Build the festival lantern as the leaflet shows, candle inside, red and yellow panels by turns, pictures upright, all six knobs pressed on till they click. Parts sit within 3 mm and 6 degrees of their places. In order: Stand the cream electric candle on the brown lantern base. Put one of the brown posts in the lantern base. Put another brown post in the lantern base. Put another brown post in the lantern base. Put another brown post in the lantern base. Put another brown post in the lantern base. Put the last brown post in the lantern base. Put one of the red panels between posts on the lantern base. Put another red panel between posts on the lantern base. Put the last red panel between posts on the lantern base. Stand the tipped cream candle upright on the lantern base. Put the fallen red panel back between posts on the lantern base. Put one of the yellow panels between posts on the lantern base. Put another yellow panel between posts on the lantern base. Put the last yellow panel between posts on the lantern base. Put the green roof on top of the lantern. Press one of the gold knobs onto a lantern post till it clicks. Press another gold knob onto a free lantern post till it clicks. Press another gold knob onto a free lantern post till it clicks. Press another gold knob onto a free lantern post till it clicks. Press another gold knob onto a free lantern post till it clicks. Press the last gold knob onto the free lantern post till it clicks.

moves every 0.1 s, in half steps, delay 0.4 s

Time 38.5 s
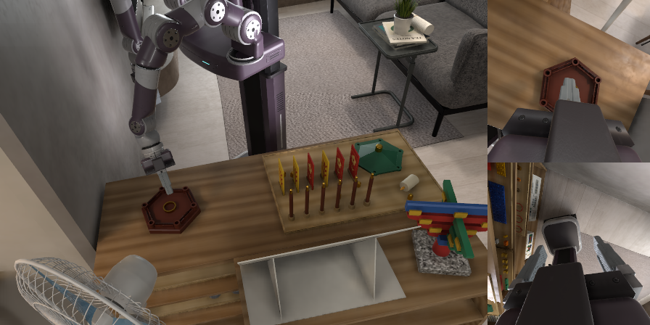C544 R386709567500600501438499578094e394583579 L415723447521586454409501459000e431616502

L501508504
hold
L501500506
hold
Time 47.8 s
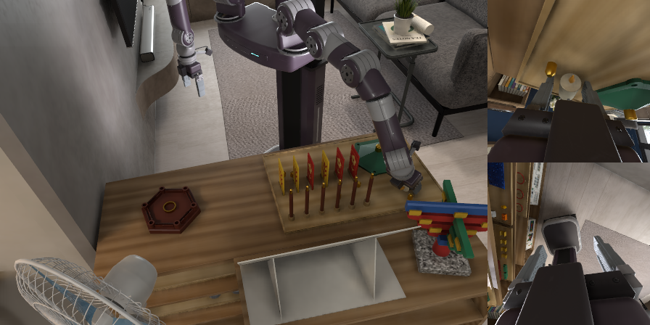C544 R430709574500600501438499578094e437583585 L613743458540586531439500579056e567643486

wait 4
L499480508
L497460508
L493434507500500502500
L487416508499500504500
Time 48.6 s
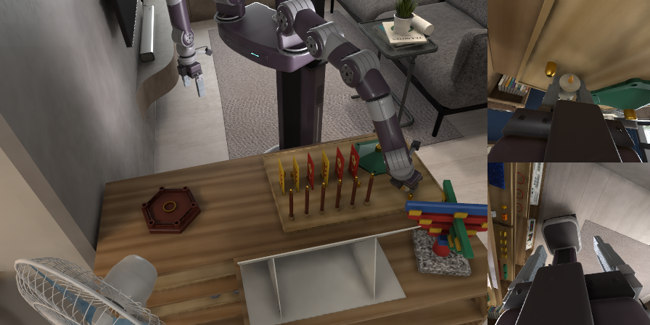C544 R430709574500600501438499578094e437583585 L613743458540586531439500579034e567643486

L474408510497500506500
L459410514495500505500
L444420517491498507500
L430430519488498510500
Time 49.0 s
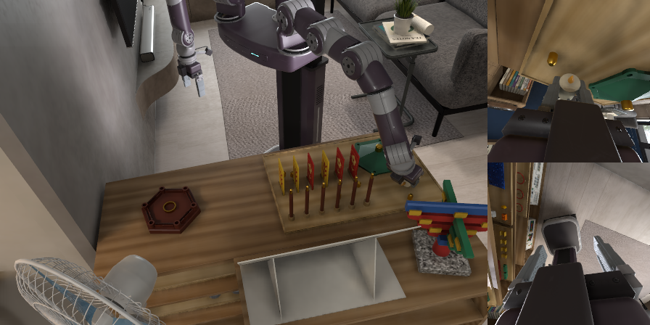C544 R430709574500600501438499578094e437583585 L612736458540587530439500579034e568634485

L420442519486498512500
L414452518482496511500
L408460517480496513500
L402468516479498515500
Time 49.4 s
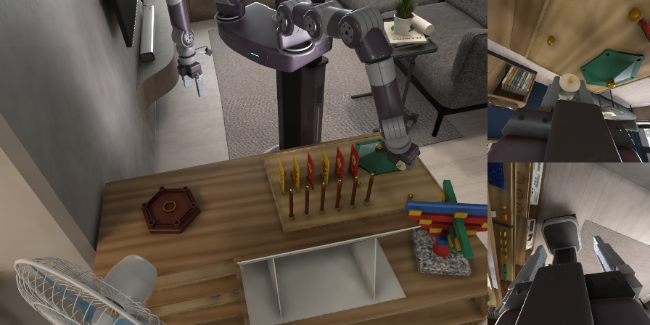C544 R430709574500600501438499578094e437583585 L604717460536590526439502579034e564610487

L400476516479498515500
L398482516479498515500
L396488513479498517500
L394492513477500518500
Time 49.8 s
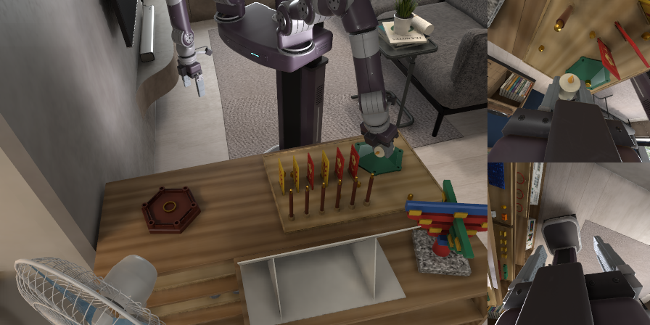C544 R430709574500600501438499578094e437583585 L582705463528595512438509578034e553588494

L396498513477500518500
L398502514479500519500
L407504511481502517500
L415506510483502517500
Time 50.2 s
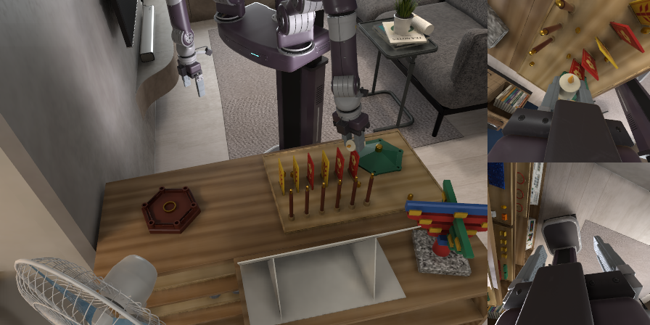C544 R430709574500600501438499578094e437583585 L563702465519598498436514575034e545581497

L419506509483502517500
L410504504479502519500
L396504501476504522500
L393504499478504525500
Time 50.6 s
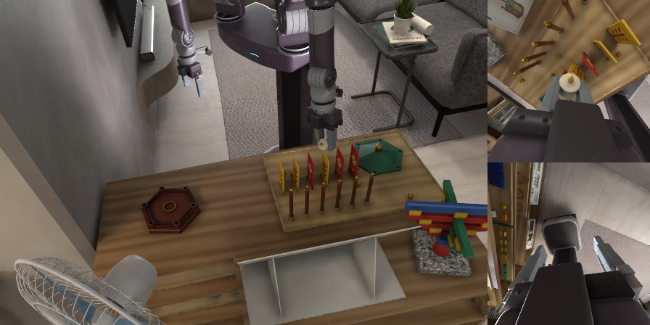C544 R430709574500600501438499578094e437583585 L542700465507598483434517573034e536578503

L389504496477504527500
L390506494477504529500
L390506492477506531500
L390508490478506533500
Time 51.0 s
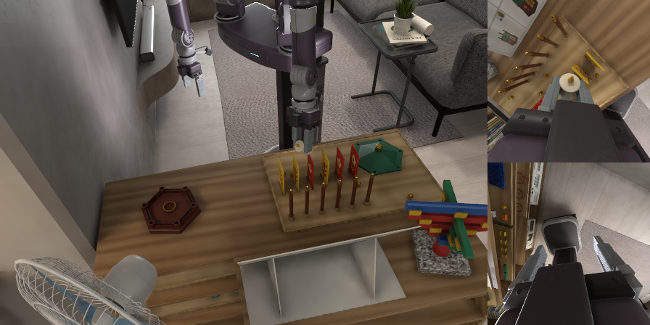C544 R430709574500600501438499578094e437583585 L520701464492594467433519572034e526582514

L390510488480504535500
L393514486482504536500
L397518487482504536500
L401526488482504536500
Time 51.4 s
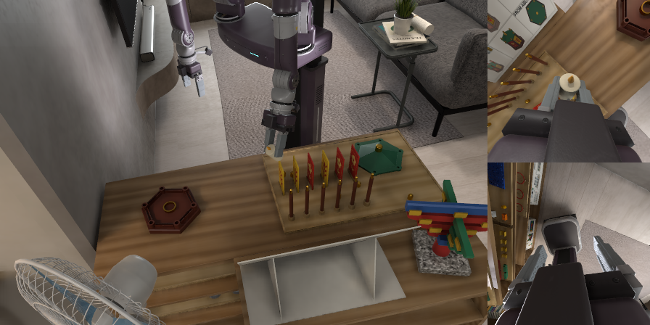C544 R430709574500600501438499578094e437583585 L497702462472584453431517571034e518589514

L407534487482504534500
L421546487485504530500
L438554492490502525500
L464552498493502517500
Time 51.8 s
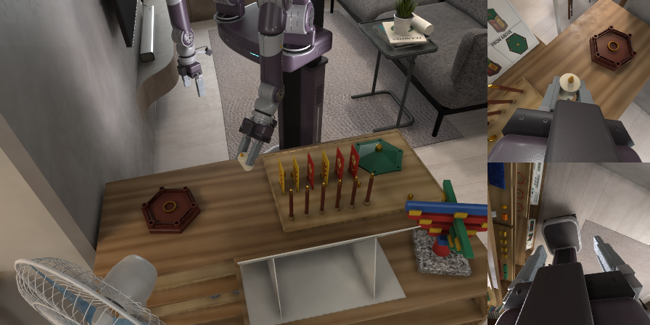C544 R430709574500600501438499578094e437583585 L474706458452568444429509570034e508602509

Re500506488 L483544503e511580520
L495526505
hold
hold
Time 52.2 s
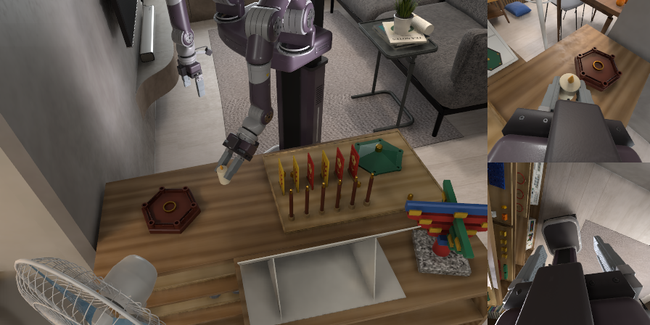C544 R430709574500600501438499578094e437583585 L458717454439552439430501571034e501620505

hold
B501500500
B507496500
B518490500
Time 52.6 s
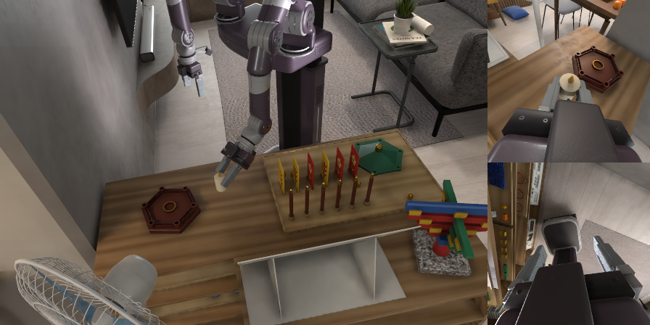C544 R430709574500600501438499578094e437583585 L457721454438550439430501572034e504625510

B531483501
B542477501
B548473500
B551471500
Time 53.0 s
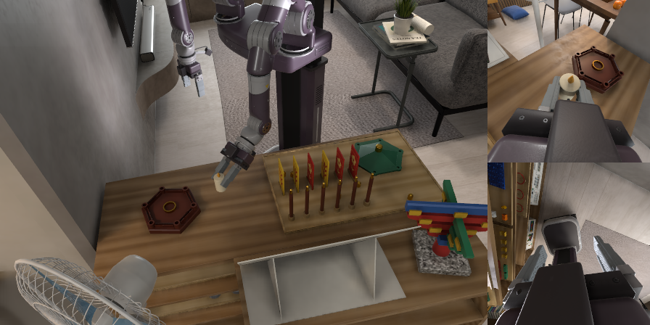C544 R429709573499600501438499578094e433583584 L456721454438550439430500572034e499625509

B550472501
B545475501
B537480500
B527485500
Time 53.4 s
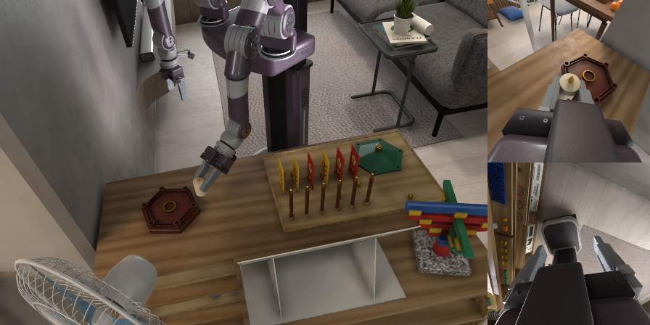C544 R407710569500600501438499578094e410583580 L433721450438550439430501572034e477625505

B513493500
L505496505500500502500
hold
hold
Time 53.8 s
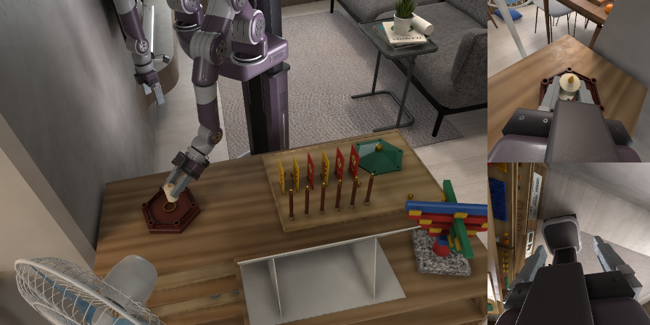C544 R388710566500600501437499578094e395582577 L415721447438550439430501571034e462625502

hold
hold
hold
hold
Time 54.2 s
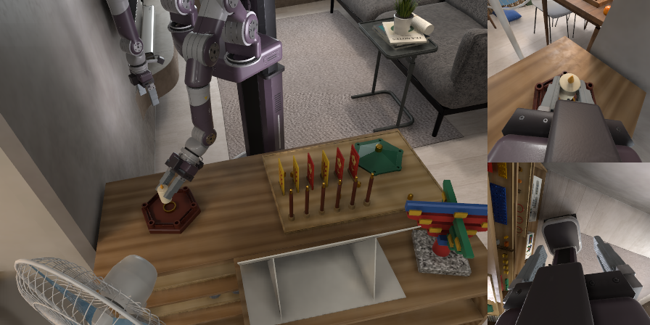C544 R386709565500600501437499578094e391582577 L413721446438549439430500571034e458625501

hold
hold
R499502504 L498514512
L497530520
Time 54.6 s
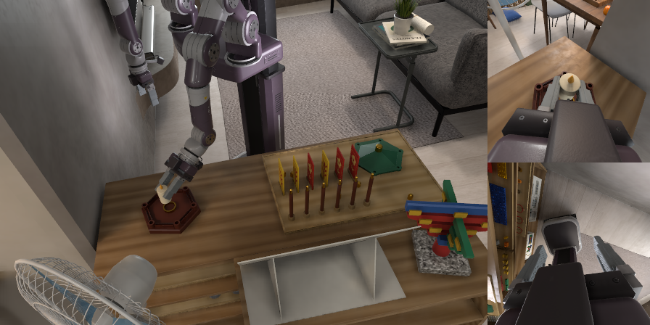C544 R384710565500600501437499578094e391583577 L412721446438550439430500571034e458625501

L497538516
L498538510
L501528506
L501514504
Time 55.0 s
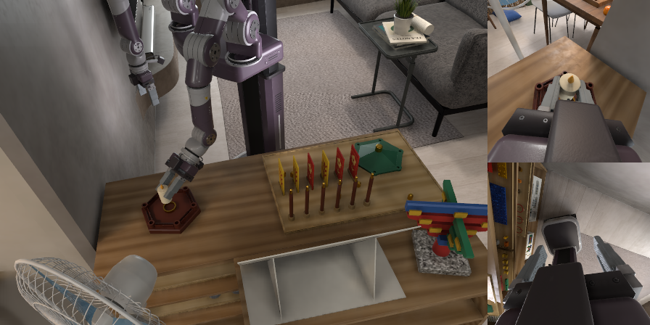C544 R385709565500600501437499578094e391583577 L412724447438550439430500571034e457628501

hold
L499498504
hold
hold
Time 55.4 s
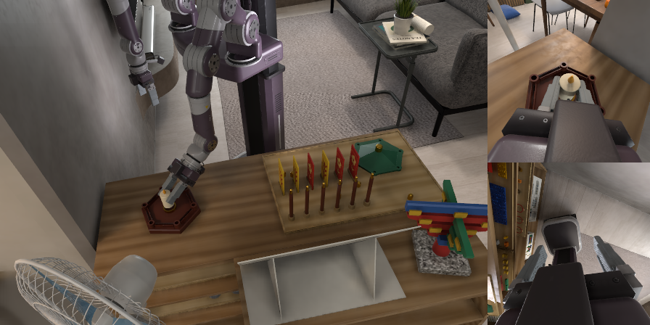C544 R385709565500600501437499578094e391583577 L412731448438550439430500571034e457634501

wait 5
L497498504
L495500503
L497510504
L499520504
L501516504
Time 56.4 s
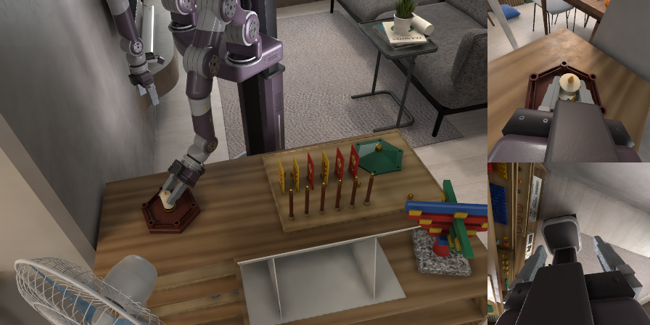C544 R385710565500600501437499578094e391583577 L411731448438550439430500571034e457634501

hold
hold
hold
L499500504
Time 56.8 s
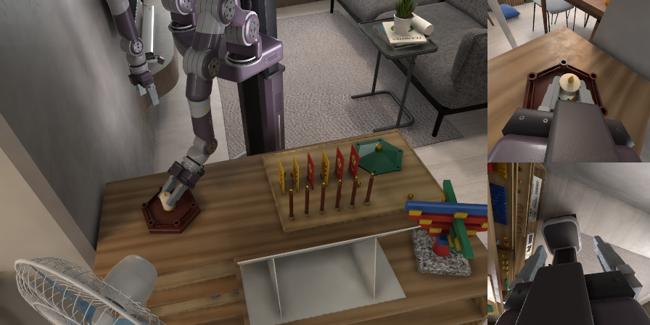C544 R385709565500600501437499578094e391583577 L411733448438549439430500571034e456637500

L499504504
hold
L500502502500500500522
hold
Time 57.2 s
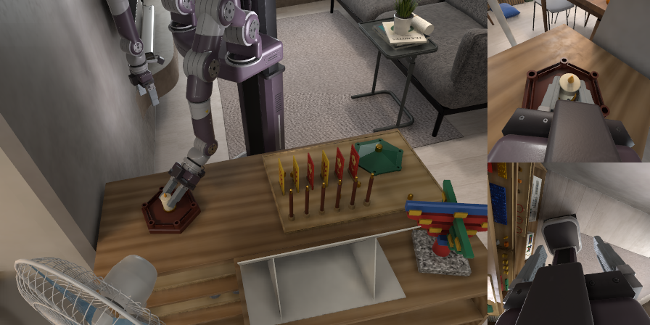C544 R385710565500600501437499578094e391583577 L411734448438550439430500571034e456638500

L499500504
hold
hold
hold
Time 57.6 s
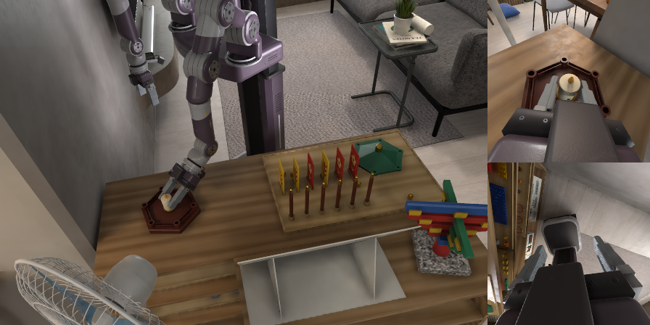C544 R385710565500600501437499578094e391583577 L411735448438550439430500571056e456638500

L501478504
L501454504
L502428502
L506414501500498498500
L533426497504496487500
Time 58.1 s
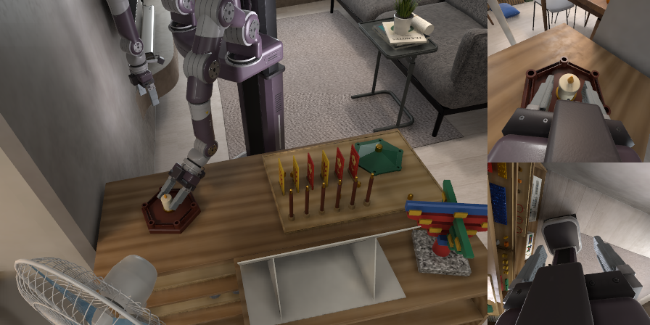C544 R385710565500600501437499578094e391583577 L411734448438550439430500571056e456637500

L560444492508492477500
L579462487511490469500
L589474486516490466500
L595480487518488466500
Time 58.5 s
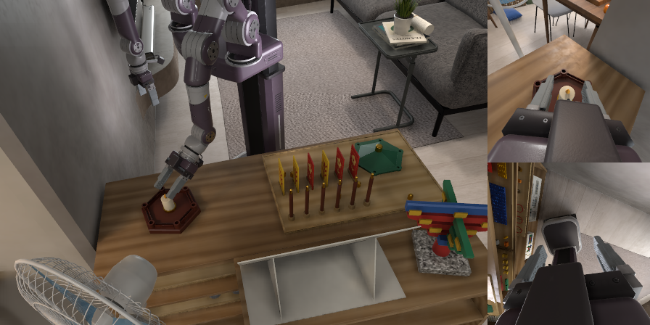C544 R385710565500600501437499578094e391583577 L413719448440551439429501570056e457625502

L599482488517486468500
L601484490519488471500
L601486490519488471476
L603488489521486473500
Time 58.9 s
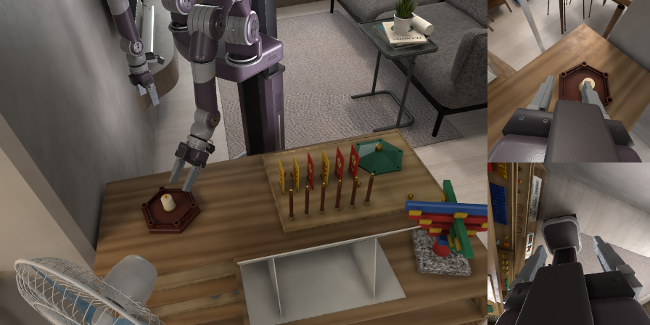C544 R385710565500600501437499578094e391583577 L433711444460571442425512566056e466605504

L603488491522486475500
L605486491524486478500
L601486492523488482500
L574492496518490489500
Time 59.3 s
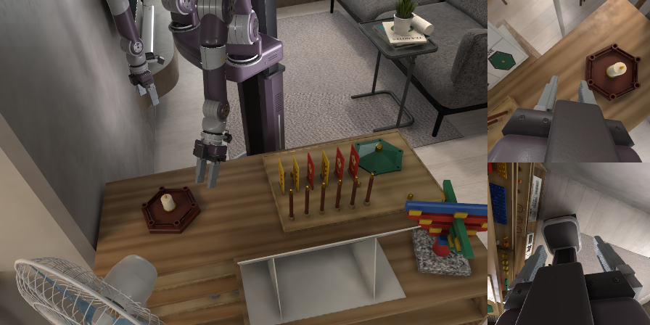C544 R385710565500600501437499578094e391583577 L454708441480584450423518561032e474597504

L542498501511494494500
L530498503507496495500
L526498504505496495500
L526498504505496497500
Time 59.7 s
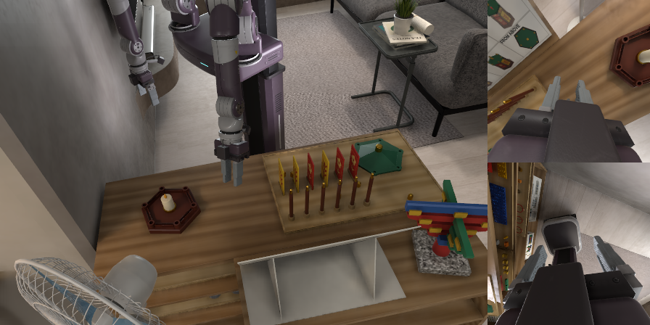C544 R385710565500600501437499578094e391583577 L473706439494592462421518558032e479590497

L524498504505498497500
L524500504507498497500
L525500506507496497500
L532498501505496495500
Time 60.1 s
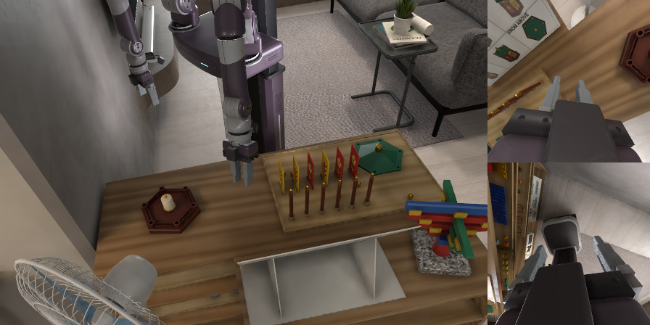C544 R385710565500600501437499578094e391583577 L479705438497594467419517557032e482587491

L535496498505496497500
L534496502508496499500
L534496502508496501500
L533494497506496501500
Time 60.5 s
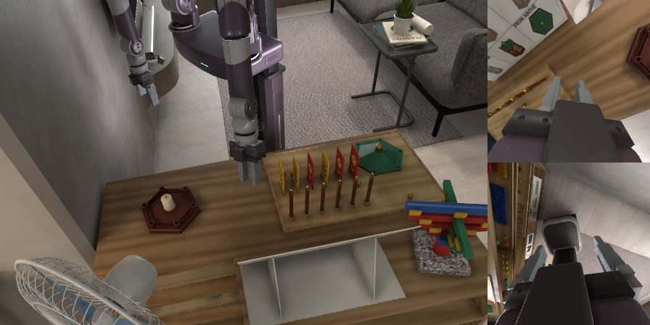C544 R385710565500600501437499578094e391583577 L485704437500596472419517556032e485584486

L543494495508496499500
L568496493514494498500
L584504492520492501500
L582524493520492503500
